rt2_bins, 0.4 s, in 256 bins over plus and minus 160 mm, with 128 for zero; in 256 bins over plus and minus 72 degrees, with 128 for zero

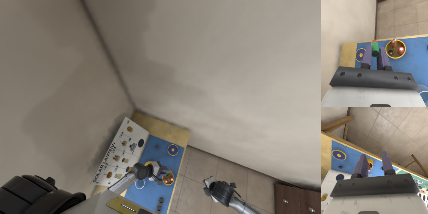R 188 -285 209, -1 1 -100, -76 -65 0, 36. L 170 -26 176, 26 -79 -56, -87 6 -49, 17. Base. Camera 216 21 1013, 39 15 -91, 35 -94 0

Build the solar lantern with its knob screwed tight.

0 128 128 128 128 128 128 158 131 121 111 150 133 110 255 128 128 128
